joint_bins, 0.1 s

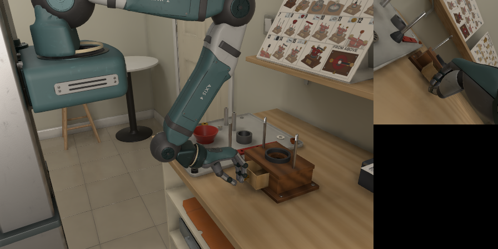R joints 15 90 125 -97 -11, 413 -85 35, 40 -23 -89, 90 -7 43, 3, tips 15 38 124, 21 56 125, 5 56 125. Torso joints 820. Base. Camera -37 -667 525, 42 81 -40, 88 -48 -4

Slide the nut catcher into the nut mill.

127 126 125 133 128 0 128 133 125 128 124 126 128 126 127 128 128 128 128
